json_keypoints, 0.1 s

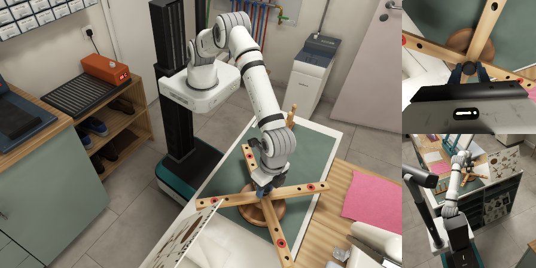R 626 -357 101, 0 0 -100, 24 97 0, 35. Base. Camera 783 -826 820, -47 52 -71, 76 65 -2
{"arm": {"points": [625.9, -357.2, 220.6, 619.3, -383.7, 100.6, 632.4, -330.7, 100.6]}, "base": [0.0, 0.0, 0.000]}

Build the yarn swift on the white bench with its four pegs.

{"arm": {"points": [627.1, -356.6, 220.4, 619.9, -389.1, 100.6, 632.1, -325.0, 100.2]}}
